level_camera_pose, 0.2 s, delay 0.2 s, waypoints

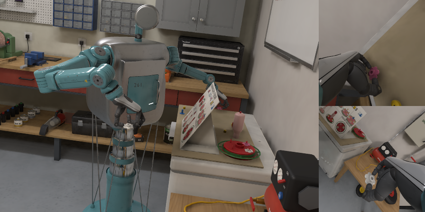R -66 455 1156, 0 100 0, 99 0 11, 19, tips 17 22 106, 17 69 108, 7 43 68. L 487 659 2208, 0 100 0, -99 0 11, 21, tips 17 -21 107, 17 -71 108, 6 -43 68. Base. Camera 682, 3 29 96, 99 -10 0
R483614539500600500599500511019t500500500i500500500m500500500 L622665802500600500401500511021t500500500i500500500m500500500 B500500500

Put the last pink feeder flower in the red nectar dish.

R484614539500600500599500511016i501498499 L623650792501600500407501536006t499497499i501505499m500500496
